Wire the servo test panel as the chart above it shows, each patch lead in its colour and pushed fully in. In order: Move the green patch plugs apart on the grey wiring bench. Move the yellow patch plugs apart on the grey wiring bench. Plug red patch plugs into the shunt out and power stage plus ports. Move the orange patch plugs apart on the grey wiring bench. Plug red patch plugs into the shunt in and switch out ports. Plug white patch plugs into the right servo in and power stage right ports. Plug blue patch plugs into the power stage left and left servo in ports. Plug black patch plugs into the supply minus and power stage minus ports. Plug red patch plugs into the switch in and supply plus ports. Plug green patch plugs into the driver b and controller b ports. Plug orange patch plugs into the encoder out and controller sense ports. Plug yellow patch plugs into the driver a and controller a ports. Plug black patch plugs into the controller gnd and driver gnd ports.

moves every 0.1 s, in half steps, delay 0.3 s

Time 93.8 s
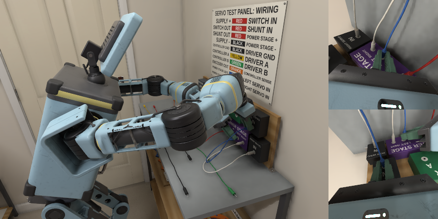C524 R576609430541591511474500597010e506564363 L568636451554575462480555581010e481587523

R520500504
hold
hold
R512500501 L510498503
R506500500502500494510 L502498501499498498510
R504500501501500496509 L501498502499498498509
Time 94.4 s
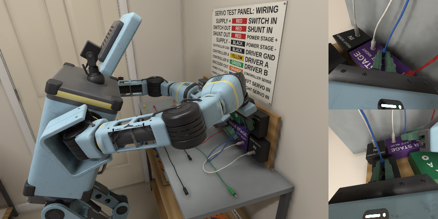C524 R577609430540591510475500597010e507564365 L570636452553575462480555581010e481588521

L501500502
R500502500501500498500
R498500499 L498500499
R494494498 L493494502
R490486497 L488488507
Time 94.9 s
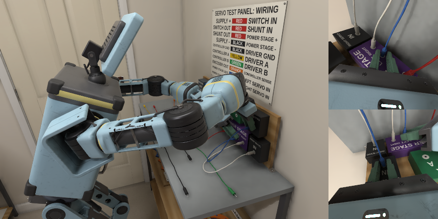C524 R577609430542590511475500597020e506564364 L570636452554575462479556580019e481587523

R480478498500506500500 L475482520501496502500
R469478499500512500500 L463480535503490505500
R460484503500522500500e490474497 L446484555506480508500
R453496505500532500500 L435494572507470512500
R447504509500540500500 L428498589508462517500e474452567
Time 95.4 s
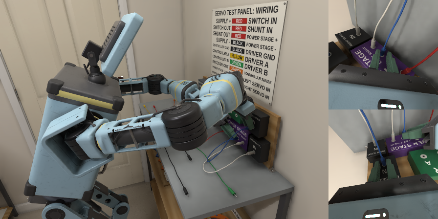C524 R575607430543590510476500597019e505562362 L567634454555575463478556580019e480585527

R445510511499544502500 L425502597509458517500
R442518512499546502500 L423506598511456518500
R442520512499546502500 L423510598511456520500
R444522513500546500500 L423508598511456520500
R442528512500546500500 L420508599511456520500
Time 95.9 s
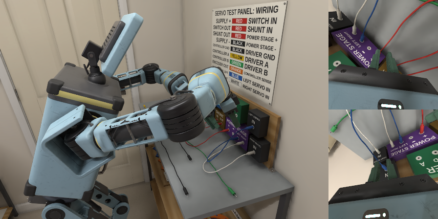C524 R562606432544590497506500600019e504557364 L550631474555582484451547573019e474573545

R442532512500544500500 L419508597511456518500e467478547
R442534512499546502500e505500518 L419508597511456518500e464478544
R442536512499546502500e509502540 L419508597511456520500e462484543
R442538514499546502500 L418508599509456519500e463492541
R442542514500546500500 L418506599509456517500e458492544
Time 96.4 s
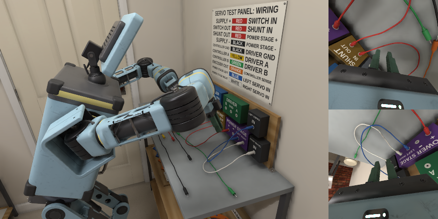C524 R547612435539590479547500588019e506555372 L529633501542590512419531550019e466568558

R440548513500546500500 L417510596511456520500e459494540
R440550513500546500500 L418508594511456520500
R440552513499546502500 L418508594511456518500
R444550513499542502500 L422508587509458517500
R452544513500536500500 L432506576508464515500
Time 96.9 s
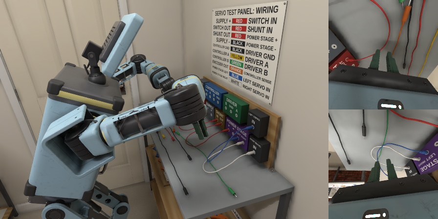C524 R531623439527590465579500561019e508558382 L507635527519593533402514515019e454565571

R464532508500528500500 L450504556507474512500
R477520506500518500500 L469502535504482507500
R489510503 L485502516
L496502505501498502500
R500500500502500501500 L500500500
